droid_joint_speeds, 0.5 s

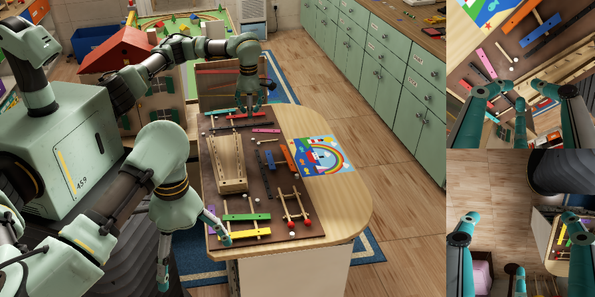R joints 103 36 -77 111 -121 132 120, 427 -148 299, 0 0 -100, 0 100 0, 142, tips 0 -82 147, 71 41 147, -71 41 147. L joints 116 94 -109 102 -131 120 -104, 325 573 166, -1 -1 -100, 33 -94 1, 33, tips 0 28 147, 19 -11 147, -19 -11 147. Torso joints 339. Base. Camera 701 -541 863, -33 74 -59, 93 35 -7

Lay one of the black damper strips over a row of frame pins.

[0.00, 0.00, 0.00, 0.00, 0.00, 0.00, 0.00, 0.00, 0.000, 0.000, 0.000, 0.000, 0.000, 0.000, 0.000, 0.000, 0.000, 0.07, 0.23, -0.36, -0.46, 0.10, -0.48, -0.20, 0.83, 0.000, -0.005, 0.000, -0.003, 0.001, -0.001, 0.003, 0.002, -0.001, 0.000, 0.000, 0.000, 0.000]
